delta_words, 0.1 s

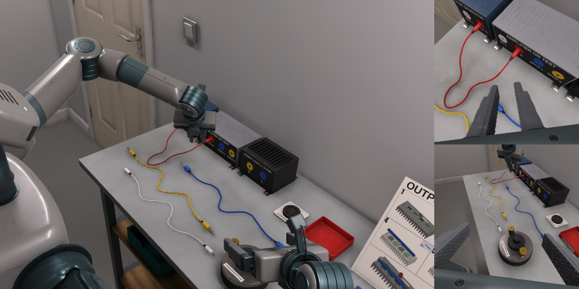R 113 683 613, -26 53 80, 96 10 24, 128. L -38 843 1214, 4 86 51, 100 0 -7, 27. Base. Camera 974, 2 58 81, 100 -3 0

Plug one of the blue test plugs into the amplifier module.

R right 0 L left 5 down 13 near 20 ccw 13 B500500500
